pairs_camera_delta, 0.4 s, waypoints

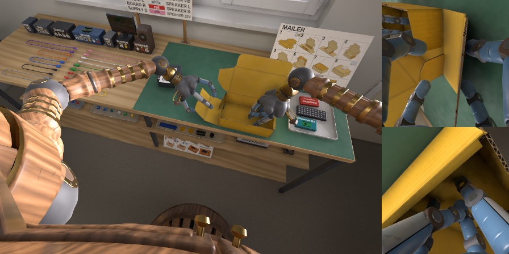R 332 -44 904, -21 45 87, -94 -32 -6, 0, tips 0 29 159, 29 6 190, -1 36 190, -30 3 190. L 77 -120 914, 75 51 42, -62 76 18, 80, tips 0 50 179, 50 0 179, 0 -49 179, -50 0 179. Base. Camera 1543, 0 -52 -86

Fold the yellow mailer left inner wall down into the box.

R: position x=-1 y=+7 z=+9 rotation rx=-0.5 ry=+0.1 rz=-0.1 thumb thumb_x=+0 thumb_y=+1 thumb_z=+0 index index_x=+15 index_y=-3 index_z=+2 middle middle_x=+0 middle_y=-2 middle_z=+0 ring ring_x=-18 ring_y=-3 ring_z=+2 | L: position x=+34 y=-16 z=-44 rotation rx=+0.0 ry=+1.0 rz=-0.6 grip=-1 thumb thumb_x=+0 thumb_y=+0 thumb_z=+0 index index_x=+0 index_y=+0 index_z=+0 middle middle_x=+0 middle_y=+0 middle_z=+0 ring ring_x=+0 ring_y=-1 ring_z=+0 | base forward=+0 left=+0 turn_left=+0.0
